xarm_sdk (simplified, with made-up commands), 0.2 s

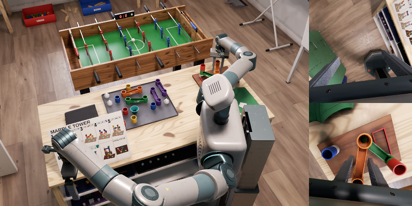R -89 -895 105, 0 0 -100, 99 -15 0, 43. L 628 272 501, 0 0 -100, 0 -100 0, 128. Base. Camera 295 916 1610, 3 -70 -72, -100 -3 -2
right.set_servo_cartesian([-88.6, -894.8, 105.4, 180.0, -0.1, 81.6])
right.set_gripper_position(288)
left.set_servo_cartesian([628.4, 271.7, 500.6, -180.0, 0.1, 0.1])
left.set_gripper_position(850)
base.move(0.0, 0.0, 0.0)

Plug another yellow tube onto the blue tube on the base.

right.set_servo_cartesian([-88.6, -895.3, 136.3, 180.0, -0.1, 81.6])
left.set_servo_cartesian([628.3, 271.5, 500.5, -180.0, 0.1, 0.1])
base.move(-0.1, 0.0, 0.0)
